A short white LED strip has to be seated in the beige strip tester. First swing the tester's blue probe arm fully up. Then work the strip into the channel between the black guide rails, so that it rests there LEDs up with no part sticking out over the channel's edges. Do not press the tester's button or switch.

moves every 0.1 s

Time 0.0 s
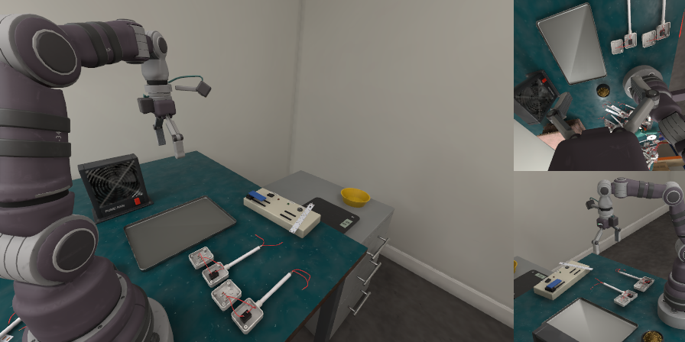C526 R456539353500600500565500424092e448497306

R500500500500500500460
R503503502501497499460
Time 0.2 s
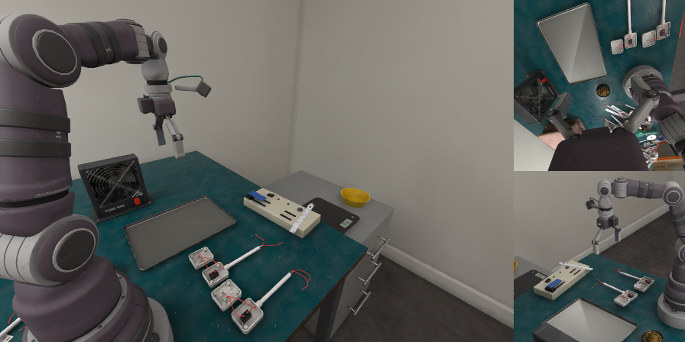C526 R456539353500600500565500424092e448497306

R507507506502493497460
R513513510504487495500
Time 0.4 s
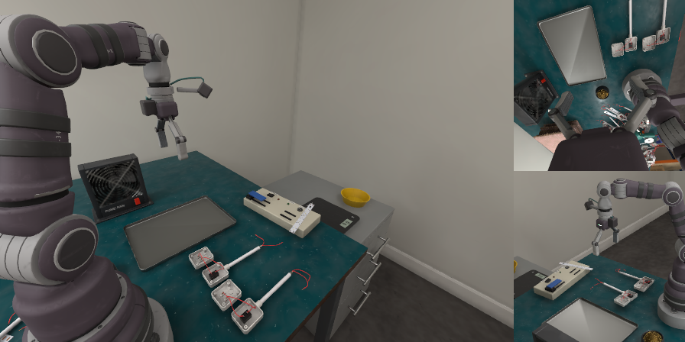C526 R457540354502600501569500427086e448498306

R518518513505482494460
R520521515506479493460
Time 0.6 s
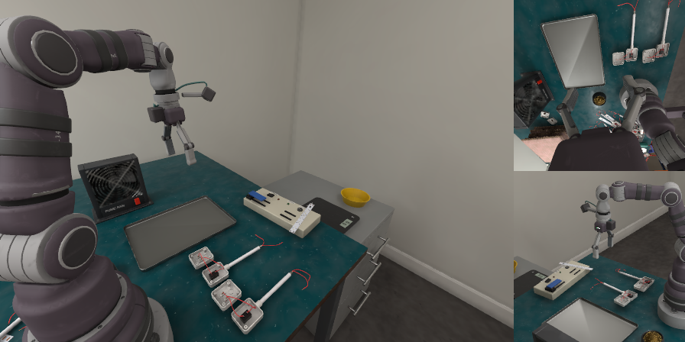C526 R460543356505600505576499435069e447498307

R521521516506479492460
R522521517506479490463
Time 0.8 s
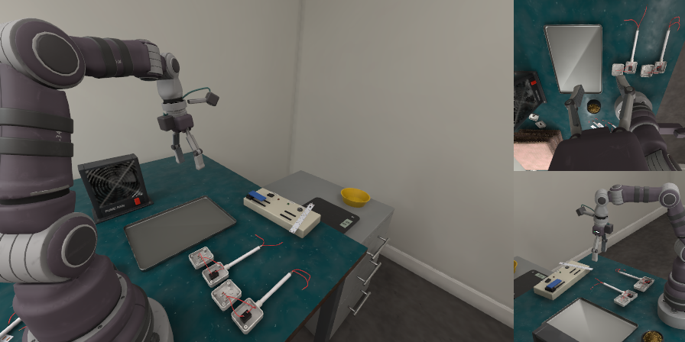C526 R464547359509599509584498446051e447498308

R522521517505479490500
R522522516505478489500
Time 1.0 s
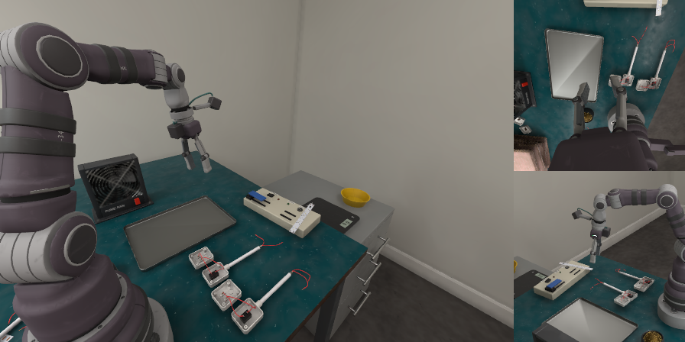C526 R468551362513598514590494457032e447499310

R522522516504478489500
R522522516504479489500
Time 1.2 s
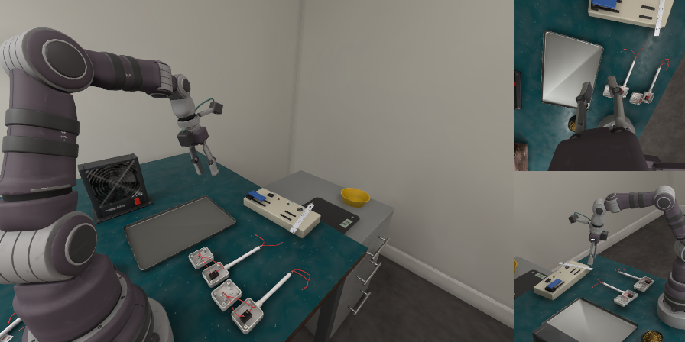C526 R471555365517597518594489469028e446500312

R521521517504479488500
R521521516503479488500
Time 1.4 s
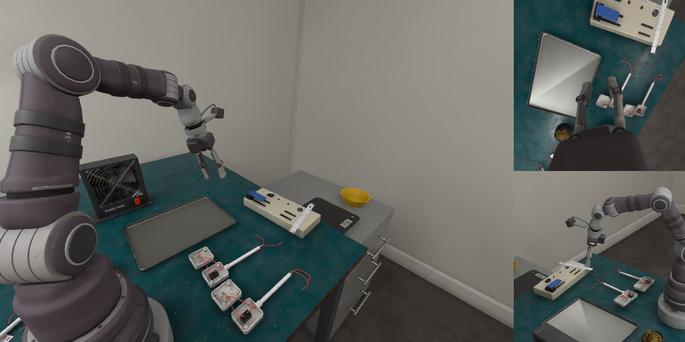C526 R475558367521595523596483480028e446501314

R521521516503479487500
R522522516502480487500
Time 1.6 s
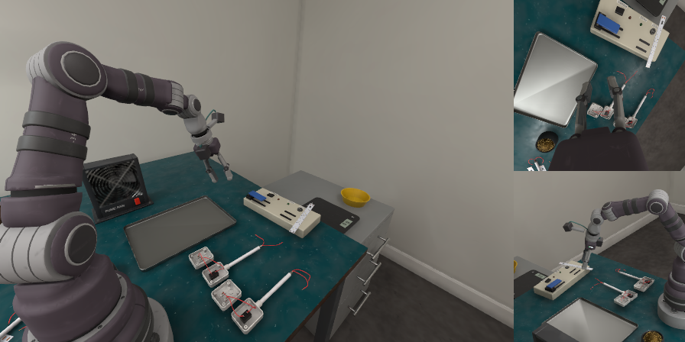C526 R479562370525593527597476492028e447502316

R522522517502480486500
R522522517501480486500
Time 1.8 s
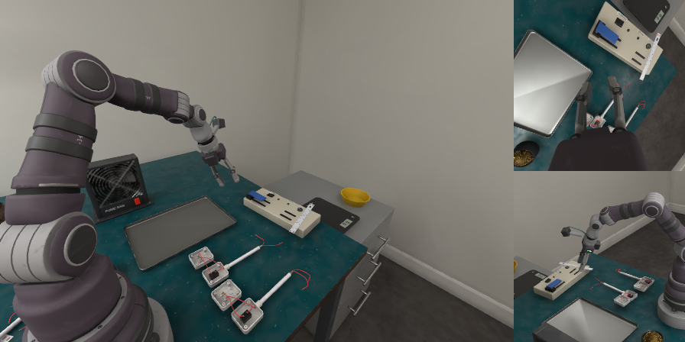C526 R483566373529590531595468503028e447504319

R521521517501481486500
R521521516500481485500
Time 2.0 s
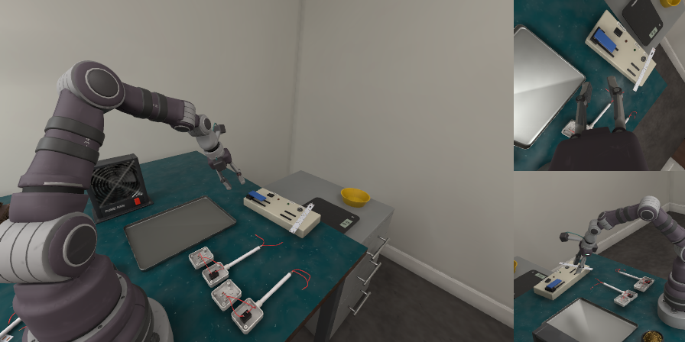C526 R486570376533588535591460514028e447507323

R521522516500481485500
R522522516500481484500
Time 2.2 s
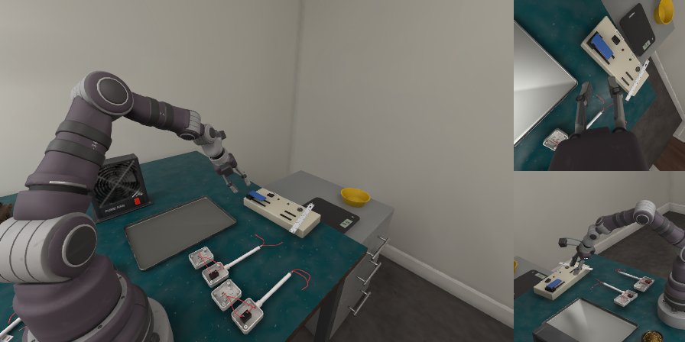C526 R490573379537585538585452524028e448510326

R522522517499482484500
R521522516499483484500
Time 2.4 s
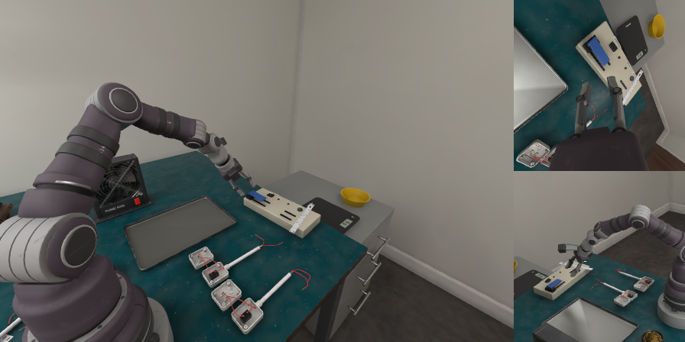C526 R494577382540581542577445533028e449513329

R521522516498483483500
R519523516498483483500
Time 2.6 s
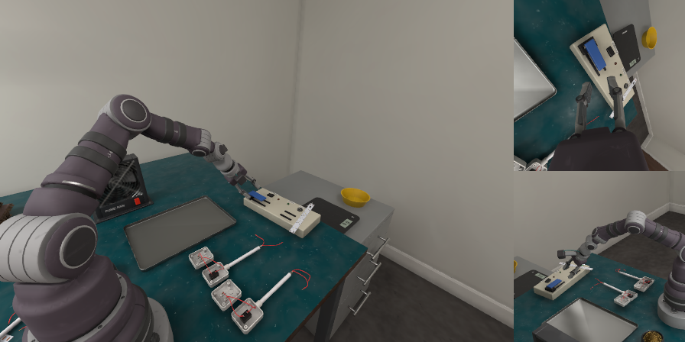C526 R497581384544578546567438541028e450518332

R519524517498483483500
R516522515498487486500
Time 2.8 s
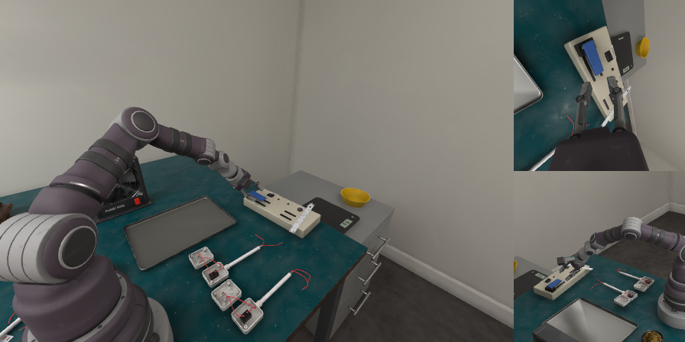C526 R500585387547574549556433548028e451523334

R513519512499491490500
R508513508
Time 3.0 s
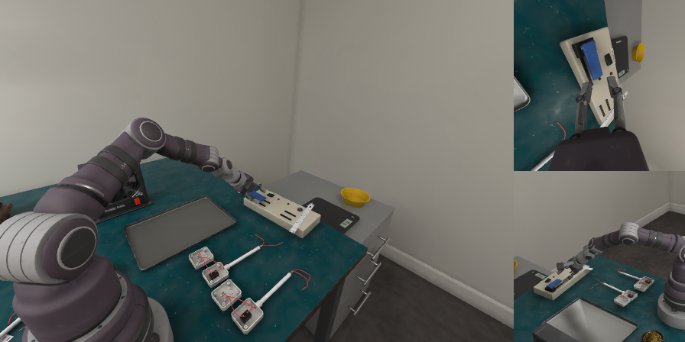C526 R503588389548571551550430551028e452527336

hold
hold
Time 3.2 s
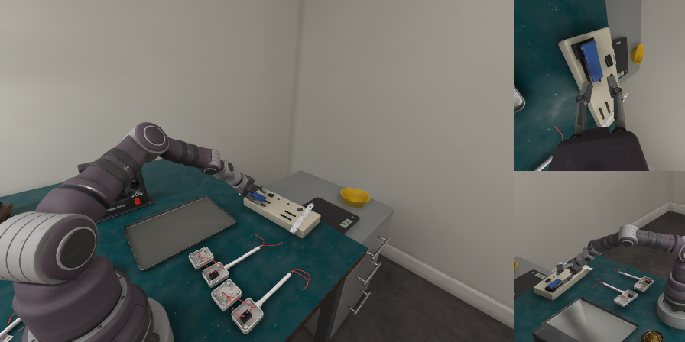C526 R503589390548571551549430552028e453529337

hold
hold
R502503502
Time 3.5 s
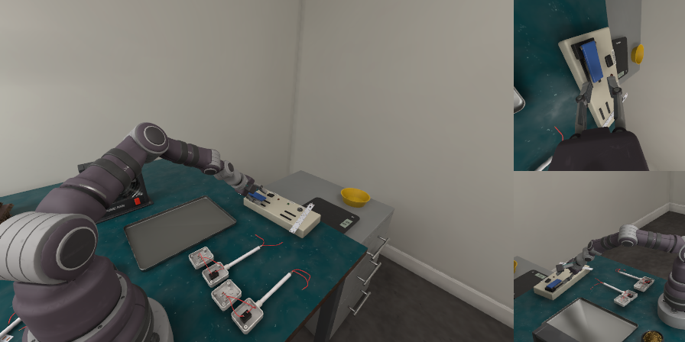C526 R503589390548571551549430551028e453529337

R504506505
R505507506
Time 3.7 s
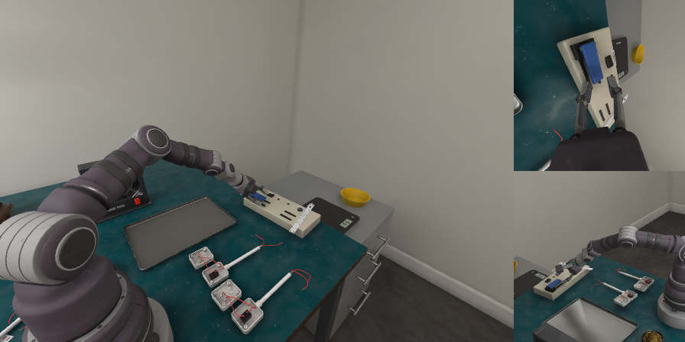C526 R504590391548571551549429551028e454530337

R504506505500500499500
hold
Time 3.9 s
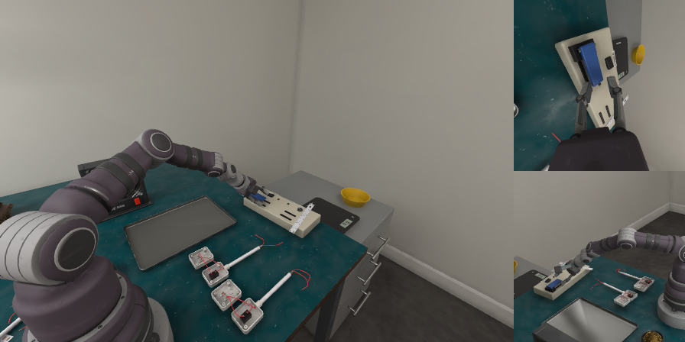C526 R504591392549571551549429551028e455532337

hold
R501499501
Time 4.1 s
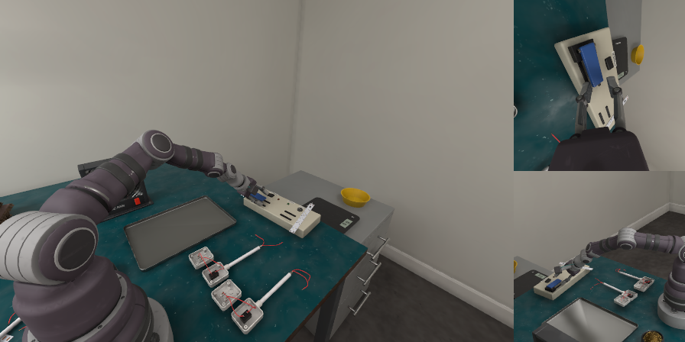C526 R504591392549571551548429551028e455533337

R501495501
R501491501
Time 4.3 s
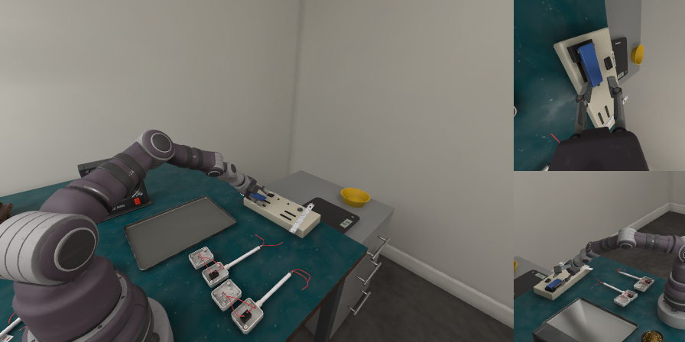C526 R505591392549571551548429551028e455532337

R500487502
R497484504
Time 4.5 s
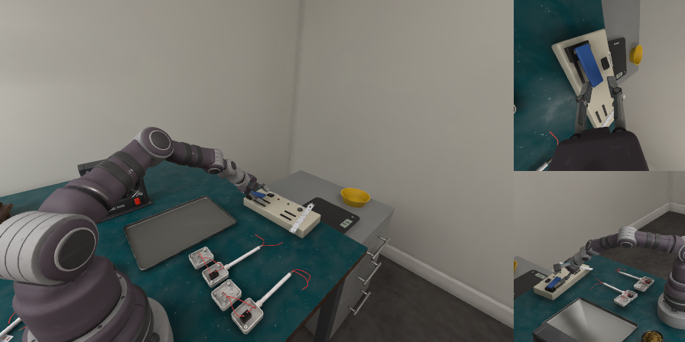C526 R505588392549571551548429551028e455531337

R495482506
R493482508
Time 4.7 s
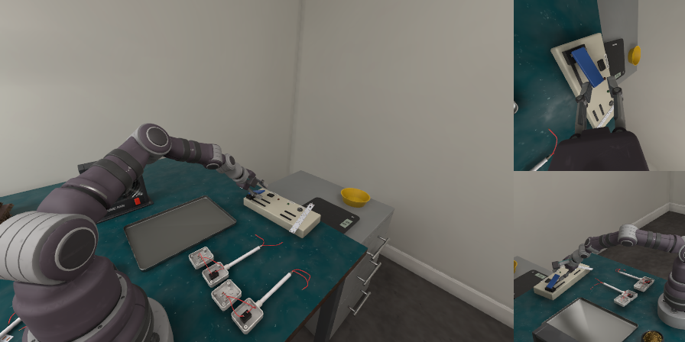C526 R504585393549571551548429551028e454530337

R491483510
R489486512
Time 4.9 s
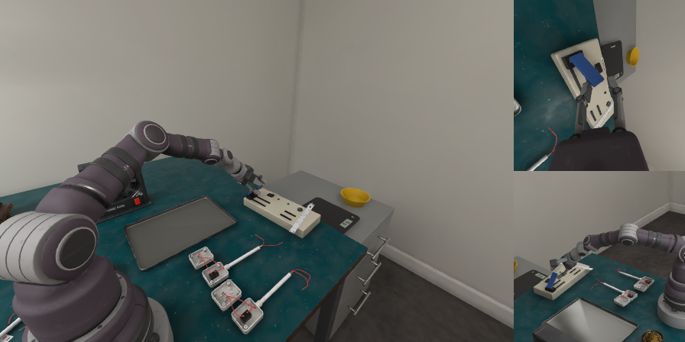C526 R502582395549571551548429551028e453528336

R488489513
R488492514
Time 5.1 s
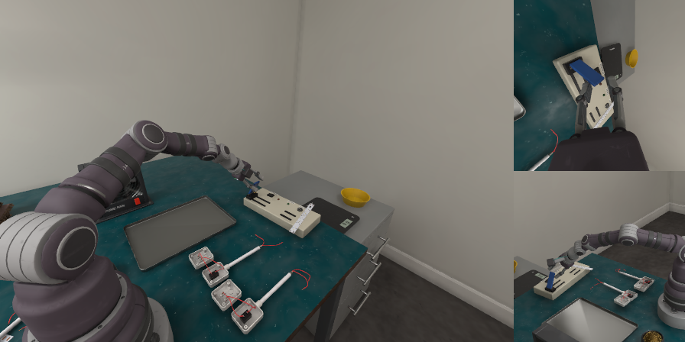C526 R500580397549571551548429551028e453528336

R488494514
R488496512
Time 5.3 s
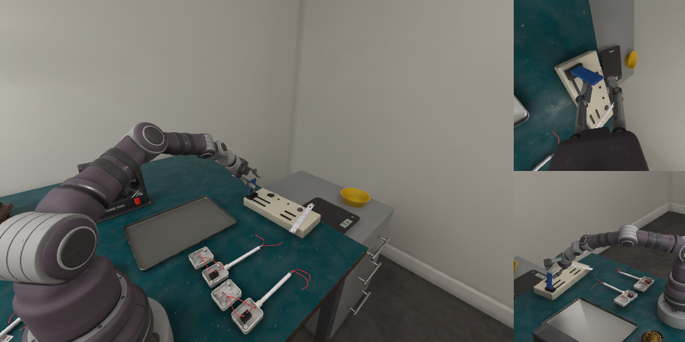C526 R498579400549571551548429551028e452529337

R489498510
R491500508
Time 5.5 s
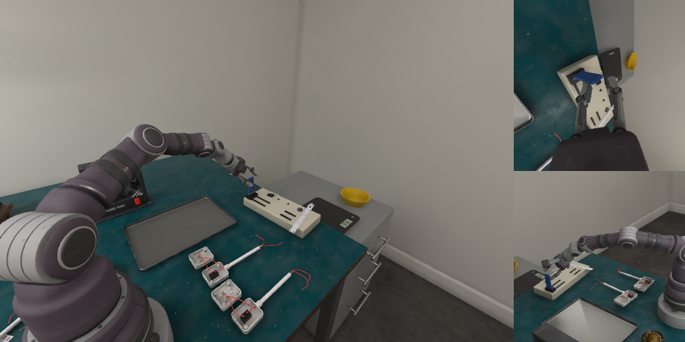C526 R496579401549571551548429551028e452530337

R494501506
hold
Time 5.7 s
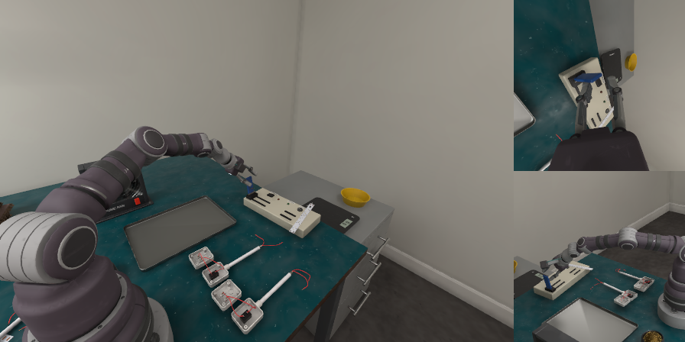C526 R495579402549571551548429551028e452531337

hold
R499500501
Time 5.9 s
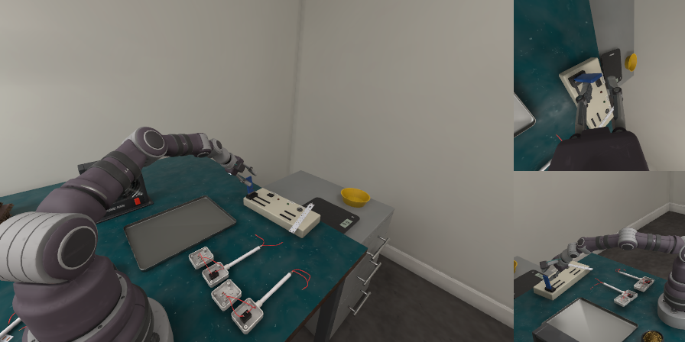C526 R495579402549571551548429551028e452531337

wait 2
R503500494501500501500
R508499488501501502500
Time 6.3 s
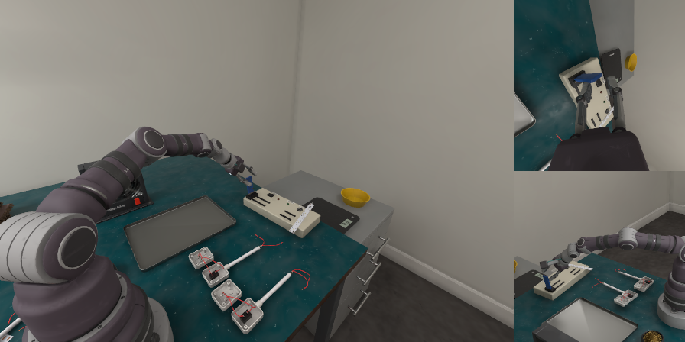C526 R495579402549570551548429551028e451531337

R513499481502506507500
R515500478503511512500
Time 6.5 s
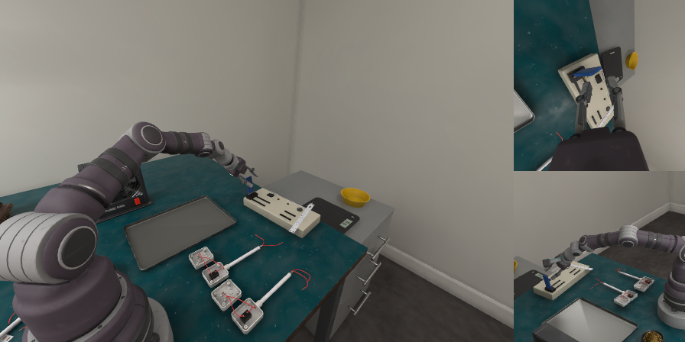C526 R497579399548571551551430550028e452528336

R516501476504515516500
R515502475504516517500
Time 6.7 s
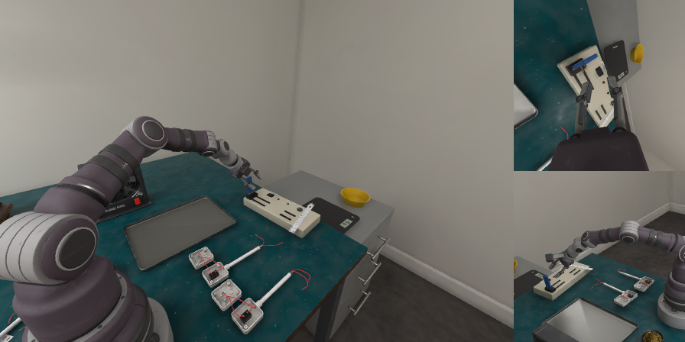C526 R500579395546574549561434544028e454526335

R515502475503517517500
R515503475503517517500
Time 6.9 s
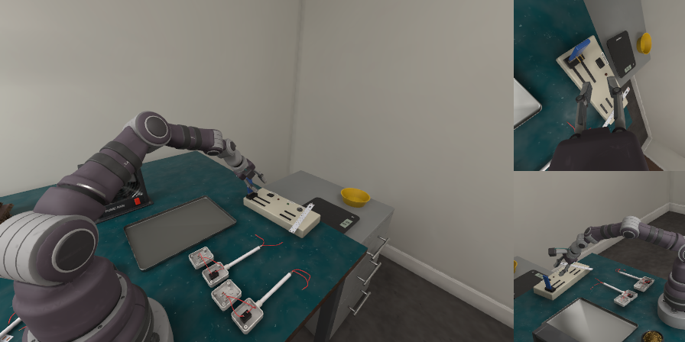C526 R503580391543578546571440536028e457524334

R515504475503518517500
R515505475503518516500
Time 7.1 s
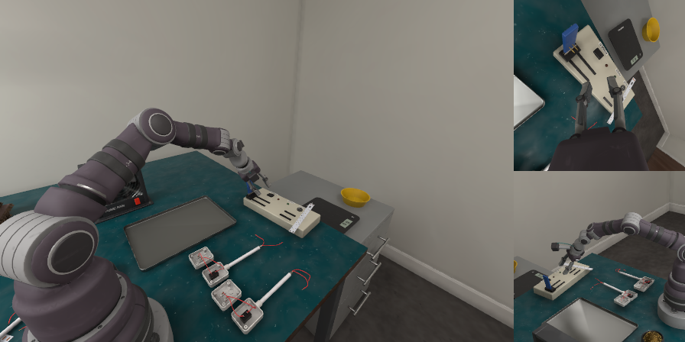C526 R505580386539581543580447526028e460522332

R514505475502518516500
R515505475501519516500
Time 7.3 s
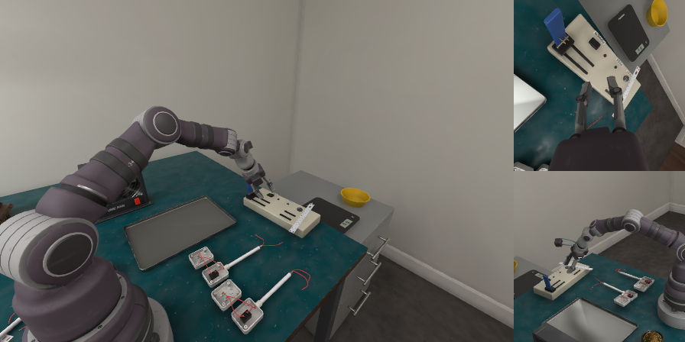C526 R508581382536584541587454517028e462521331

R515505475501519515500
R515505475501520515500
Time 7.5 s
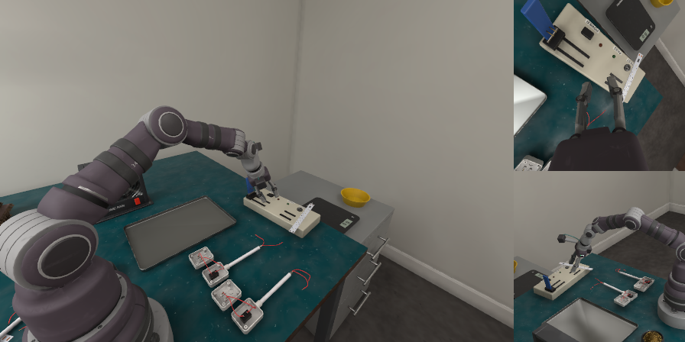C526 R510582378532587537593463506028e466521329

R514505476500520514500
R514505476500520514500
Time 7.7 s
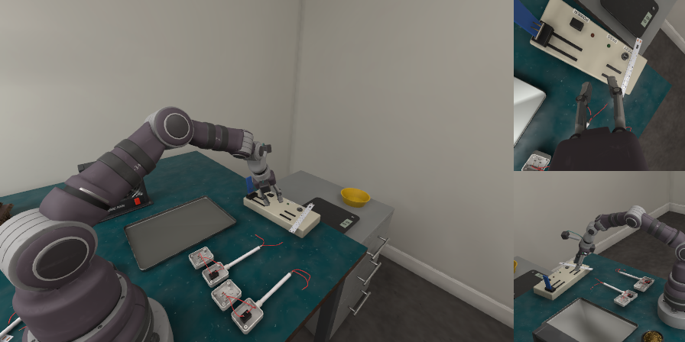C526 R513583374529590534596471495028e469521327

R514505475499520514500
R515505475499520513500
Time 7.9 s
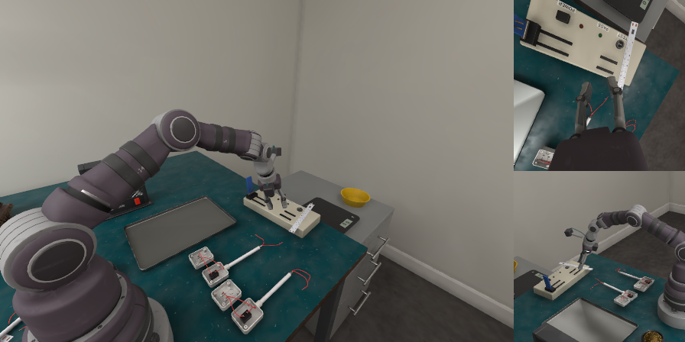C526 R515584369525592531596479483028e472521325

R515506475499521513500
R515507476499521512500
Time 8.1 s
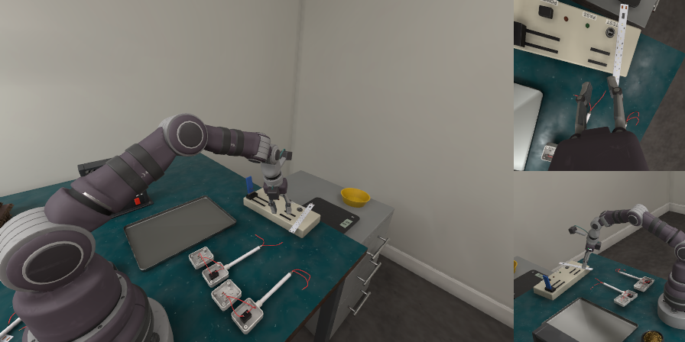C526 R518585365522594527595486472028e475523323

R514511478498521512500
R513514481497520511500
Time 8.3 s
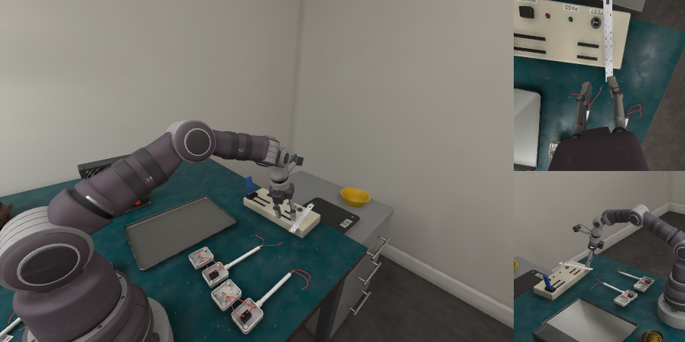C526 R520586361518595524591493460028e478524322

R510516487498517509500
R507515493498512507500
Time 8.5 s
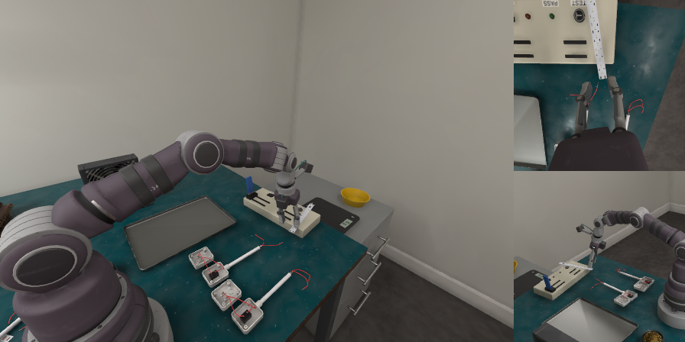C526 R522589358514597520587498450028e481528320

R504511497499507504500
hold
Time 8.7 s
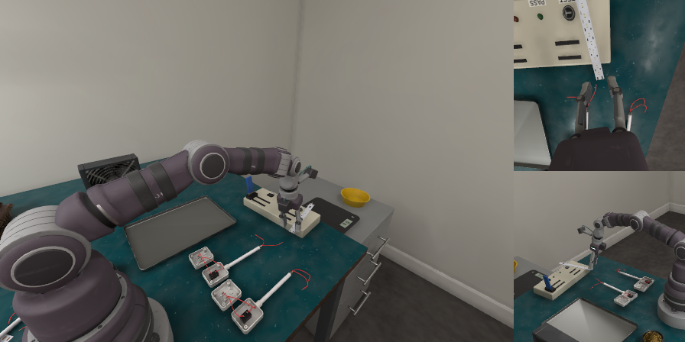C526 R523591358512597519584500446028e482532320

hold
hold
